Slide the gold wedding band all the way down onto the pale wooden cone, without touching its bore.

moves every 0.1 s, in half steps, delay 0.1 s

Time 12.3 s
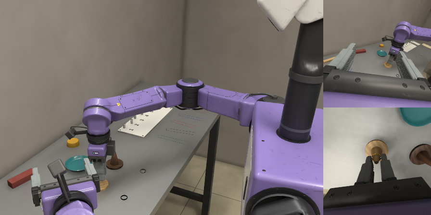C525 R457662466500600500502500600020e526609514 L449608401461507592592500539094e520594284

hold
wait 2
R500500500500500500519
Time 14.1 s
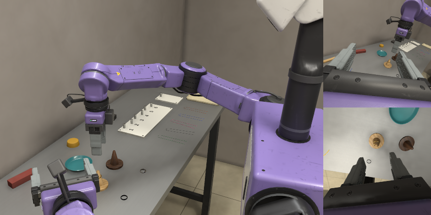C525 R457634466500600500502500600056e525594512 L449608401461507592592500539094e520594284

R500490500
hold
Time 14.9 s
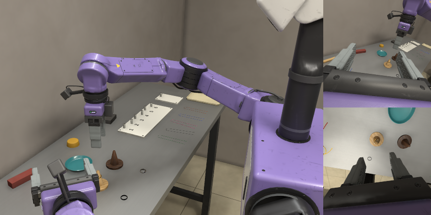C525 R457630466500600500502500600056e525591511 L449608401461507592592500539094e520594284

hold
hold
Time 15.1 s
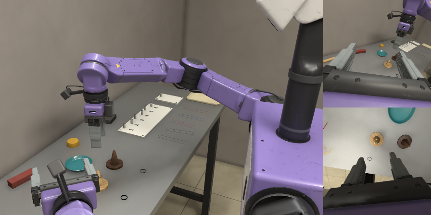C525 R457630466500600500502500600056e525591511 L449608401461507592592500539094e520594284

done
